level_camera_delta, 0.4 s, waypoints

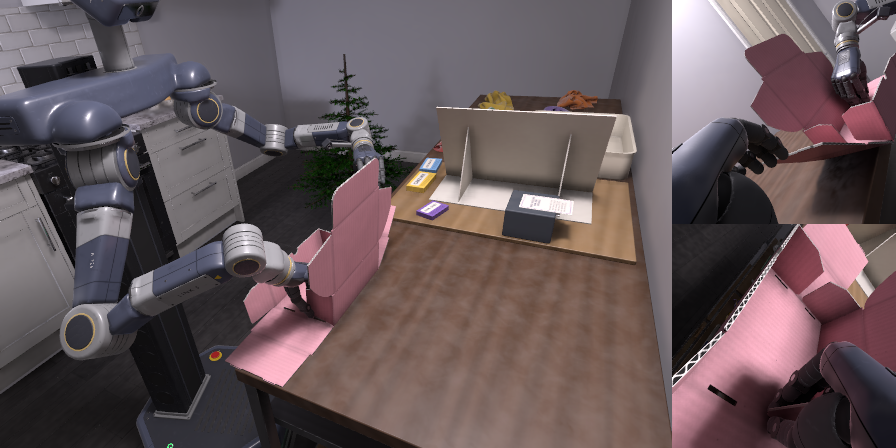R -93 568 661, 18 98 -10, 55 -2 83, 0, tips 15 38 124, 20 50 125, 4 51 123, -13 50 121, -27 51 109. L 41 487 1028, 5 80 -60, -7 60 80, 70, tips 15 -5 124, 21 -89 125, 4 -90 125, -13 -90 122, -28 -90 109. Base. Camera 587, -4 49 87, 100 8 0

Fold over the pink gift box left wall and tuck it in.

R499515499499499502500t502520492i500489495m500499499r501499500l500500500 L502532496504501500501t500500500i500500500r500500499l500498499 B500500500
